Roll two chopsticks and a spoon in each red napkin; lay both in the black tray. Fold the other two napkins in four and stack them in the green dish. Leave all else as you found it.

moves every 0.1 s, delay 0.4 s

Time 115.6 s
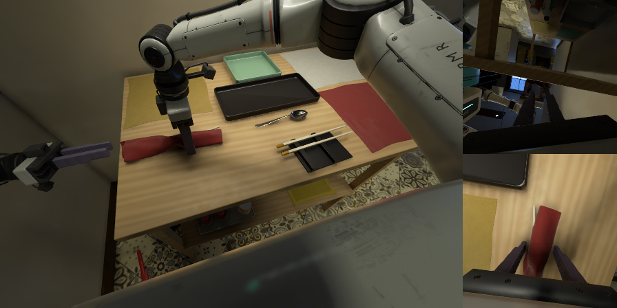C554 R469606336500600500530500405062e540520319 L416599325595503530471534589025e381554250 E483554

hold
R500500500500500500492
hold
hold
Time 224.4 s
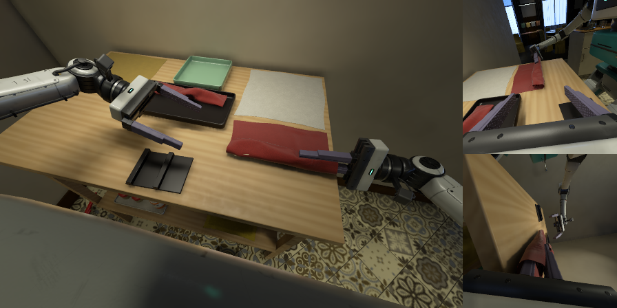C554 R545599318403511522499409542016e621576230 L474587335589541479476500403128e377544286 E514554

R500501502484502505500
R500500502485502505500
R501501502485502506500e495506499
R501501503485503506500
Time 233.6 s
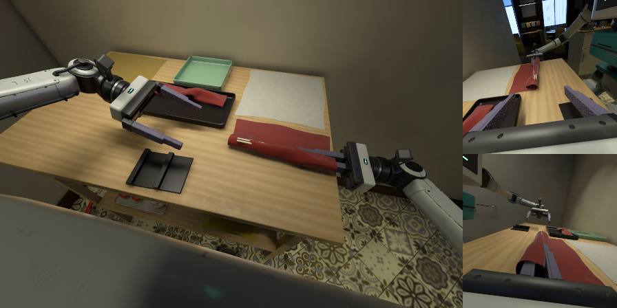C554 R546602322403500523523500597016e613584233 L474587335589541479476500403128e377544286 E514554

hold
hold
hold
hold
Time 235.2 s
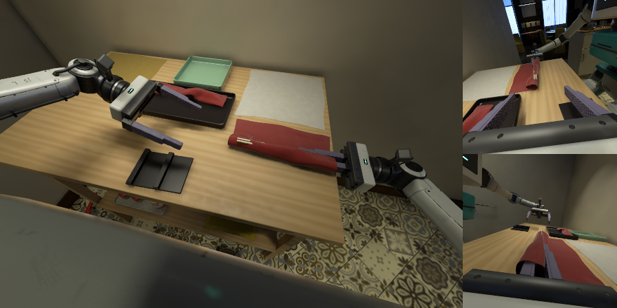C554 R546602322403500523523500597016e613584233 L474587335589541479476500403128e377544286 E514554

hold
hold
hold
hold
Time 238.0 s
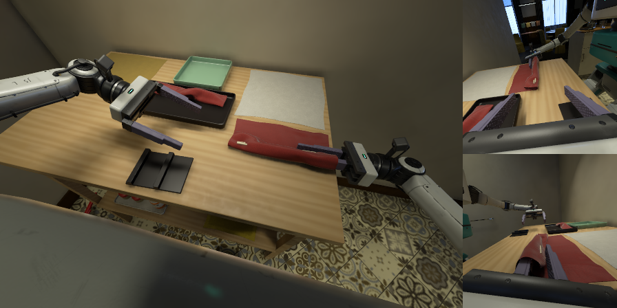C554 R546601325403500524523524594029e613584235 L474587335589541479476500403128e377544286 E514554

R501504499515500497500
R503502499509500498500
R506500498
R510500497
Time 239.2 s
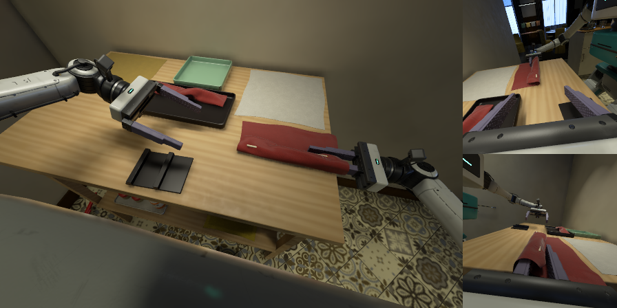C554 R555602322403500523523501597030e613585234 L474587335589541479476500403128e377544286 E514554

R516500497
R516500496
R516499496
R516499497
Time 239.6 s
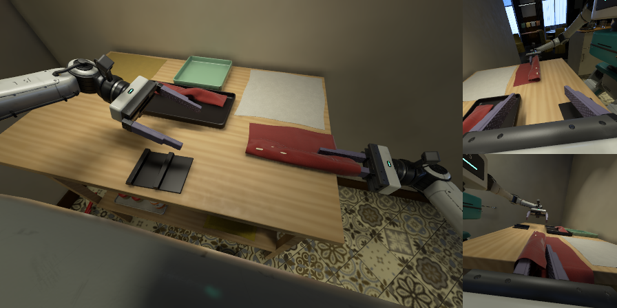C554 R562602321403500523523501597030e614583233 L474587335589541479476500403128e377544286 E514554

R515500497
R514501496
R514500496
R511500497
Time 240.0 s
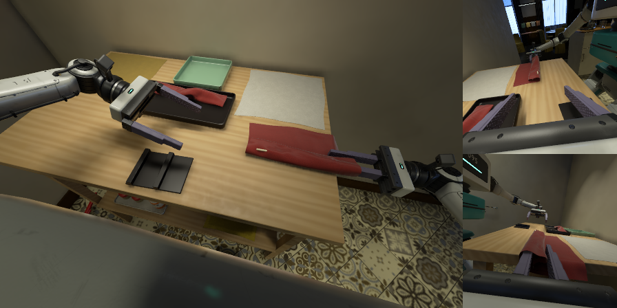C554 R570602319403500523523501597030e615582234 L474587335589541479476500403128e377544286 E514554

R506500499
R503500500
hold
hold
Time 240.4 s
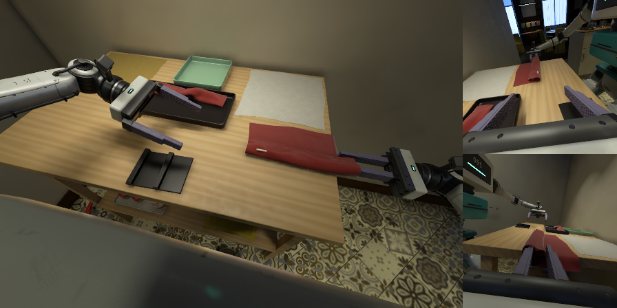C554 R575602317403500523523501597030e616581234 L474587335589541479476500403128e377544286 E514554

hold
L503500500500500502500
L507501499501500505494
L512503498502500508500
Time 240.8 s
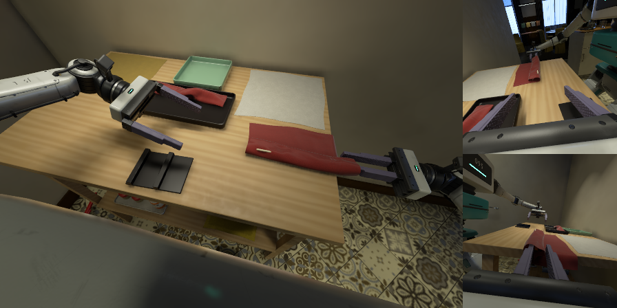C554 R576602317403500523523501597030e616580235 L474588335589541479476500403128e377544286 E514554

L517504497502500511490
L519504497503500513500
L519504498504500514495
L519504497504500514500e512489516
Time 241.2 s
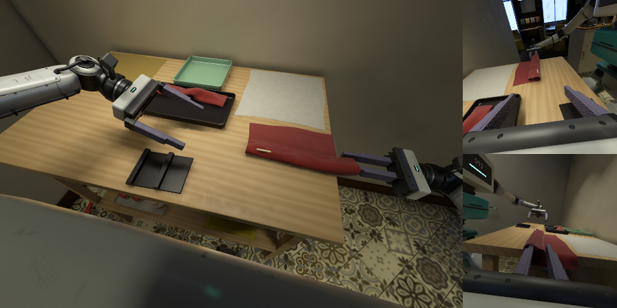C554 R576602317403500523523501597030e616580235 L476588335586547479476500403122e378543287 E514554

L520504497503499514495
L519503498503499514500
L519503498503500514496
L519503497504500514500
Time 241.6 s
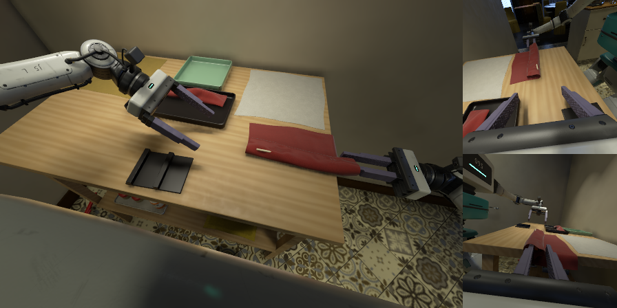C554 R576602317403500523523501597030e616580235 L485590333574564482476500403113e382540293 E514554

L519503497504500514495
L519503498503500514500
L518503499503500514495
L518502498504500514500
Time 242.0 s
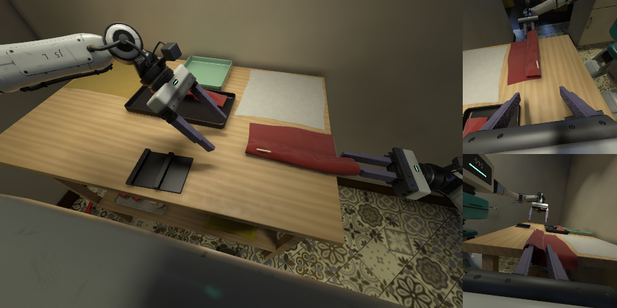C554 R576603317403500523523501597030e616580235 L493591332559580486477500403104e390536301 E514554

L518502497504500514496
L518503497504500514500
L518505498504500514496
L517509498503500514500
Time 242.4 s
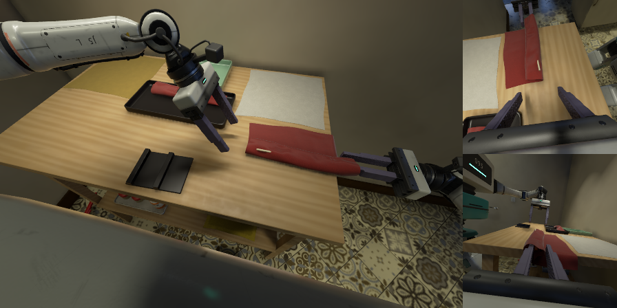C554 R576603317403500523523501597030e616580235 L501593331541591490477500403094e404530310 E514554

L516512498503500514497
L515513499504500513500e544491506
L514513499504500512500e541492503
L510510499502500509500
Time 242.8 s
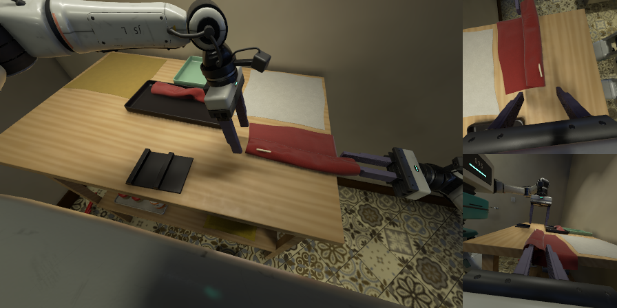C554 R576603317403500523523501597030e616580235 L509595330520598495477500403086e422525317 E514554

L507506499501500505500
L502503499501500502500
hold
L500500500500500500500
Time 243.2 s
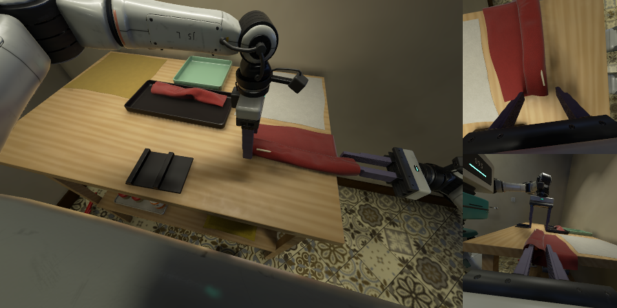C554 R576602317403500523523501597030e616580235 L515600330502600499477500403083e440522319 E514554

R500500499 L501500500
L501500500
hold
R500500501
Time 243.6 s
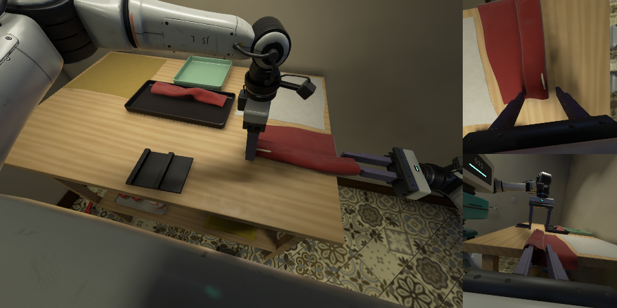C554 R576602317403500523523501597030e616580235 L515601330500600500477500403083e442522319 E514554

hold
L500501501500500500497
L500504504
L500507505
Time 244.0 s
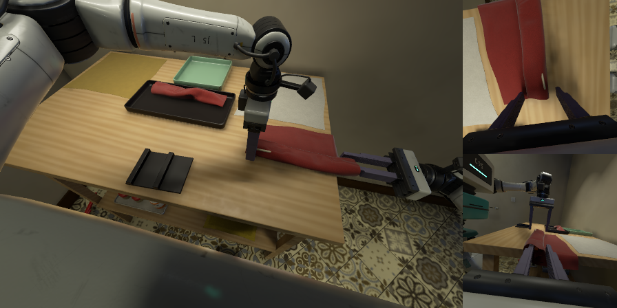C554 R576602317403500523523501597030e616580234 L516601330500600500477500403083e442522319 E514554

L501509504
L501508502500500500496
L500506501
L500504500
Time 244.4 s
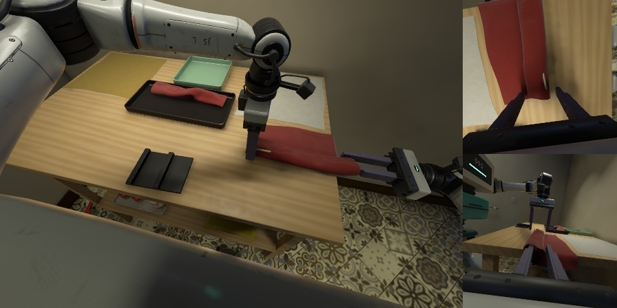C554 R576603317403500523523501597030e616580235 L516603331500600500477500403080e442523319 E514554

hold
hold
L500500500500500500490
hold
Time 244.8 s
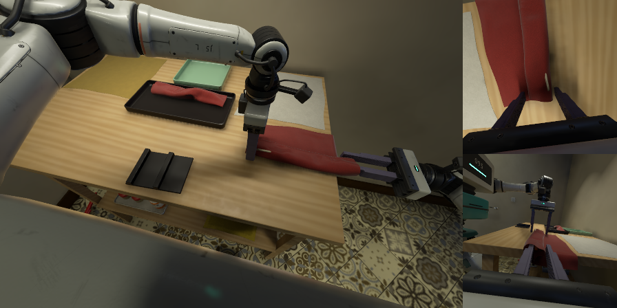C554 R576602317403500523523501597030e616580235 L516605332500600500477500403076e443524319 E514554

L500500500500500500488
hold
L500500500500500500490
L499500500500500500490
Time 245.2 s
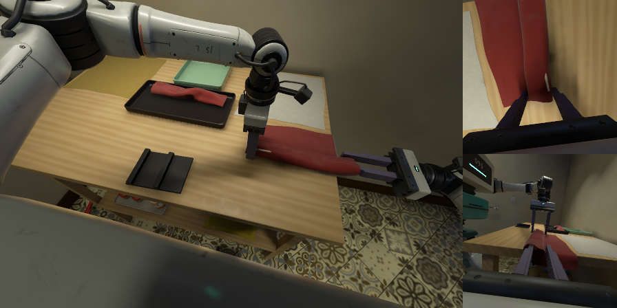C554 R576603317403500523523501597030e616580235 L516606332500600500477500403066e443524319 E514554

L499500500500500500497
hold
hold
hold
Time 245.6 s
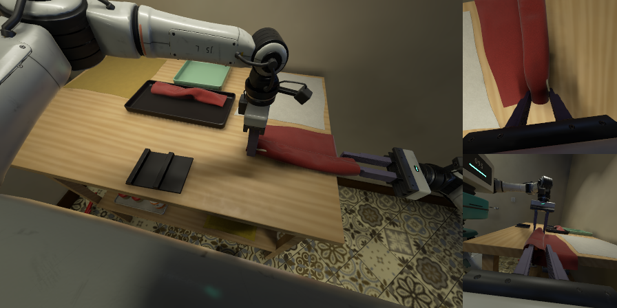C554 R576603317403500523523501597030e616580235 L516606331500600500477500403044e443524319 E514554

L500500500500500500490
hold
L500500500500500500497
hold
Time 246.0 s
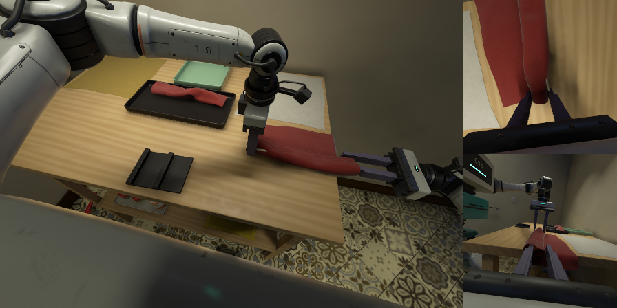C554 R576603317403500523523501597030e616580235 L516606331500600500477500403041e443524319 E514554

L500500500500500500490
hold
hold
hold
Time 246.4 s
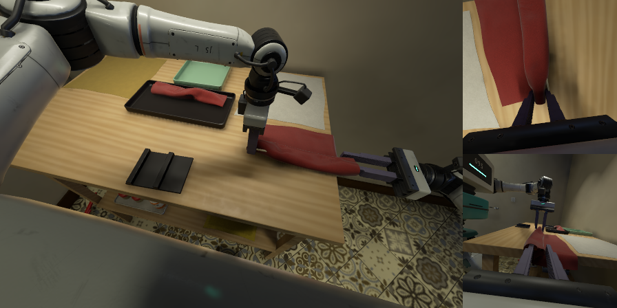C554 R576603317403500523523501597030e616580235 L516606331500600500477500403028e443524319 E514554

L500500500500500500491
hold
L500500500500500500497
hold
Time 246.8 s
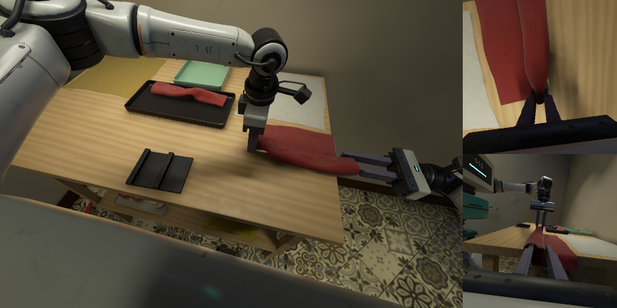C554 R576603317403500523523501597030e616580235 L516606331500600500477500403018e443524319 E514554

L500500500500500500505
hold
hold
hold
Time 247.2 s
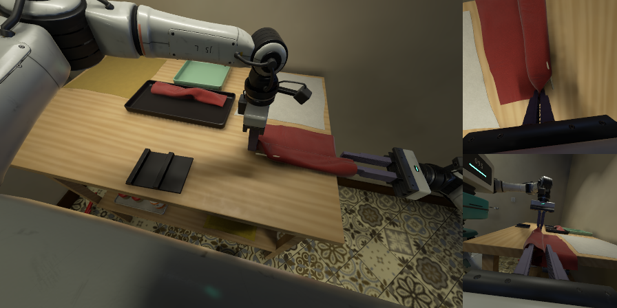C554 R576603317403500523523501597030e616580235 L516605331500600500477500403004e443524319 E514554

L500500500500500500495
hold
hold
hold
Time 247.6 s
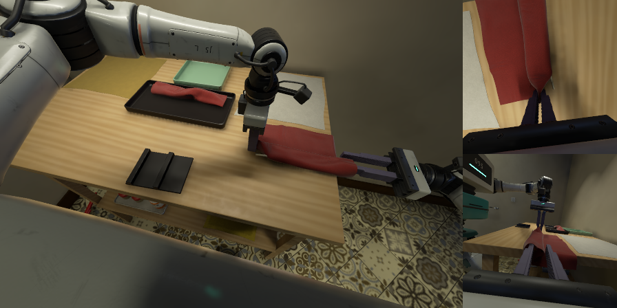C554 R576603317403500523523501597030e616580235 L516605331500600500477500403007e443524319 E514554

hold
hold
L499500501
L497500501
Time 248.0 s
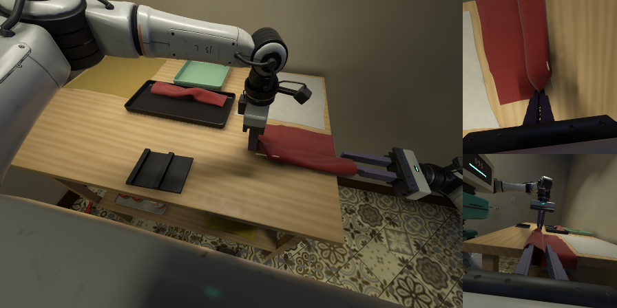C554 R576603317403500523523501597030e616580235 L516605331500600500477500403003e443524319 E514554

R500500500501500500500 L495500501
L494500501
R500500499 L493500501
L493500501
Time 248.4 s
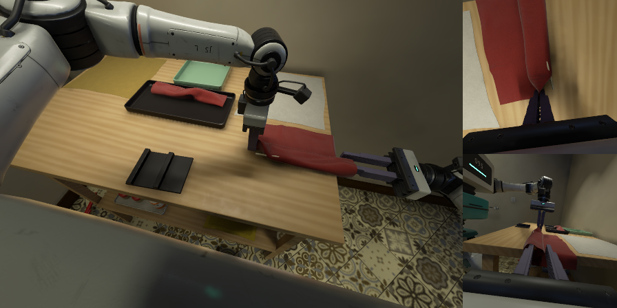C554 R576603317403500523523501597030e616580235 L515605332500600500477500403003e442524319 E514554

R501499500 L493500501
L493500502
R501500500 L492500502
L492500501
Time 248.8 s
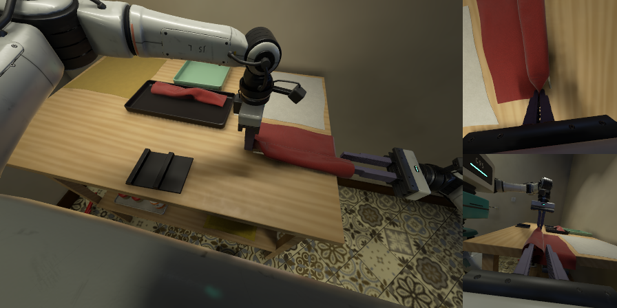C554 R576603317403500523523500597030e616581234 L512605332500600500477500403003e439524319 E514554

L493500501
R501500500 L493500502
L493500502
L493500501
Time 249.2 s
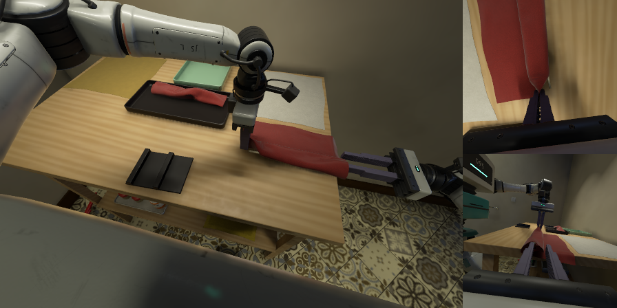C554 R577602317403500523523500597030e616580234 L510605333500600500477500403003e437524319 E514554

R500500499 L492500501501500501500
L492500501
R501499500501500500500 L493500501
R501499500 L494500501
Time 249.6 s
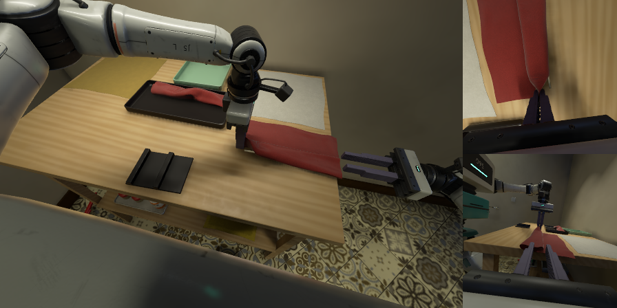C554 R577602317403500523523500597030e616580235 L507605333500600500477500403003e434524319 E514554

L495500501
L497500501
hold
hold
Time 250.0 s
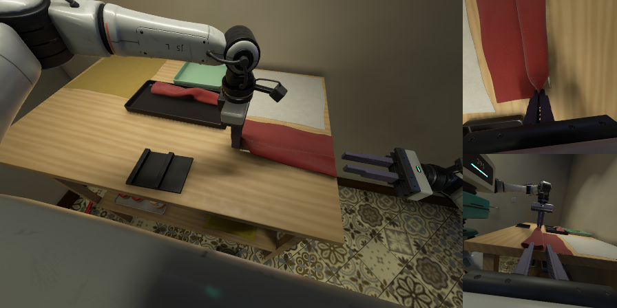C554 R577602317403500523523499597030e616580235 L503605334500600501477501403003e431524318 E514554

hold
R500500500504500499500 L499500500499501500511
R500500500509500498504 L499500500499501499523
R500500500513500497500 L498499500
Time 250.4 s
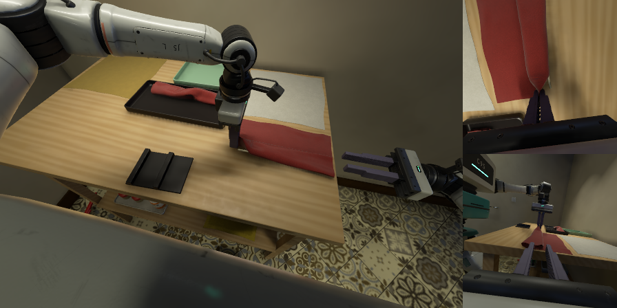C554 R577602317403500523523499597030e616580234 L502605334500600501477500403003e430524318 E514554

R500501500514500496507 L498498500500500500531
R500501500516500496500 L497497501
R500500500518500496504 L496496501500500500506
R500500500521500495500 L494493501500500498500
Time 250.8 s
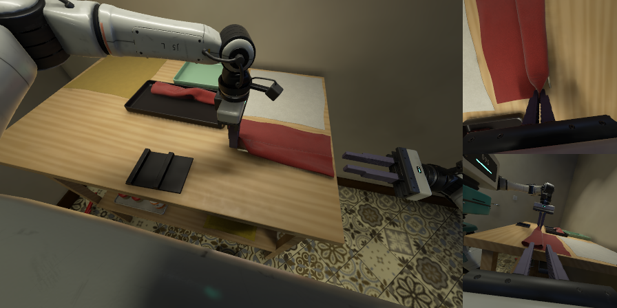C554 R577602317403499523523487596030e616581234 L502605334500600500476500403025e430524318 E514554

R500500500524500493505 L494491501499500496516
R499500500528500493500e499501499 L492486500498500492500
R499500500531500492506 L490482500497500488509
R500500500534500491500 L488484501497500486500
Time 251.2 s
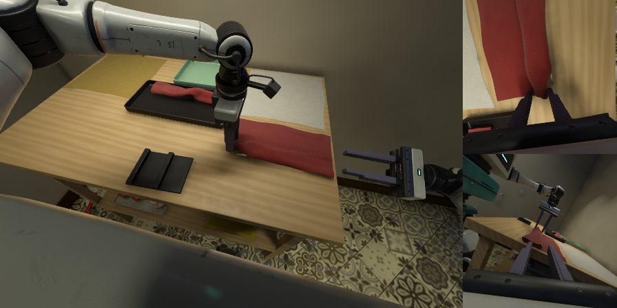C554 R577602317403499523521460589041e615582235 L500603334501600500476500403042e427523318 E514554

R500500500536500491507 L489490501496500486507
R500500500539500491500 L490494501496500486500
R501500500541500490506 L490496501496500486508
R500500500542500490500 L489497501497500486500
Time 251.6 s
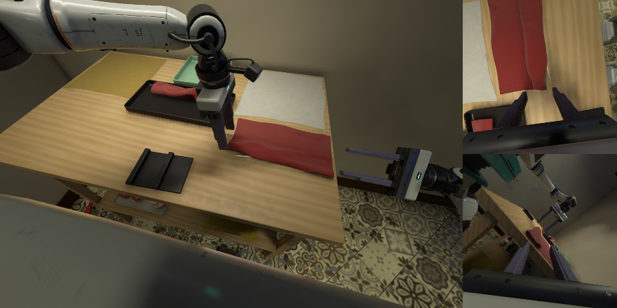C554 R577602317403500523514422561052e614583235 L496597335517598496476500403067e413524314 E514554

R499500500543500489507e497503500 L489498501496500486507
R500500500542501489500 L490497501496500486500
R500500500541501490506 L490496502496500486508
R500500500540500490500 L489496501497500486500
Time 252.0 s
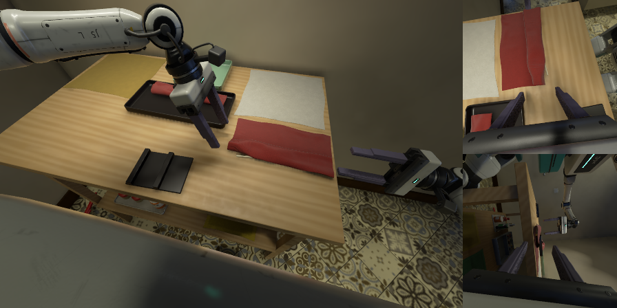C554 R577602317403500523503401514065e612585235 L492595335535593492476500403082e402528309 E514554

R500500500538500490505 L489496501497500486507
R500500500536500491500 L489496501496500487500
R500500500533500492504e498501502 L489495502496500486508
R500500500529500493500 L489495502496500486500
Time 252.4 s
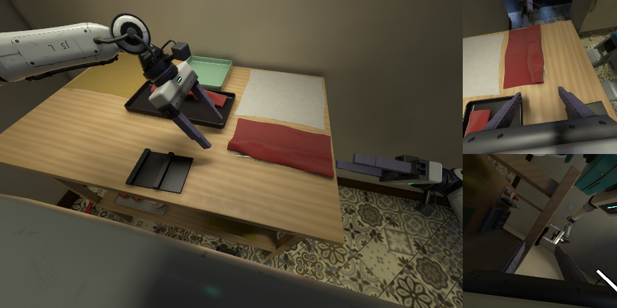C554 R577602317403500524487417447078e610587235 L487593336556582486476500403097e389535300 E514554

R500500500526500494504 L488495502497500486507
R500500500522500495500 L488495501497500486500
R500500500520500495500 L488495501496500486507
R499500500517500495500 L489495501496500487500
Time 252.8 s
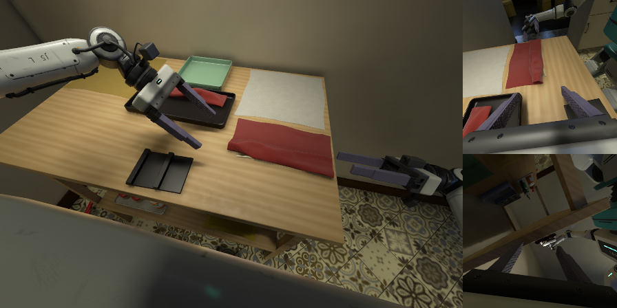C554 R577602317403500524479454413087e608588236 L482591336572567482476500403112e382539293 E514554

R500500500514500496503 L490495502497500488500
R501500500512500497500 L492496502498500490500
R500500500511500498500 L495498501499500494500
R500500500507500499500 L498499500
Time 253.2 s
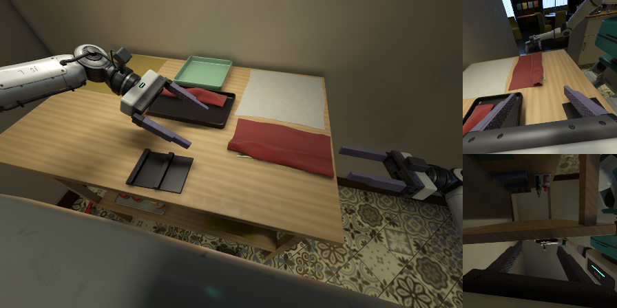C554 R577602317403499523477482404091e607589236 L477589337583552480476500403126e380542289 E514554

R500500500 L500500500500500499500
L500500500
hold
hold
